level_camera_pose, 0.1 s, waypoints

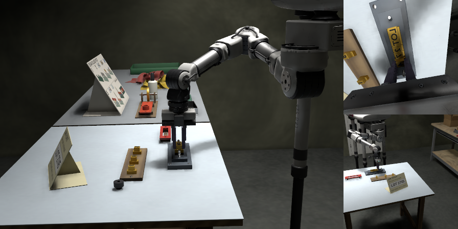R 12 449 1361, -1 100 0, 100 1 1, 19. Base. Camera 506, -1 24 97, 100 3 0
R503612590499600500600501501019 B500500500

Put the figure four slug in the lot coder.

R503615590499600500600501502000
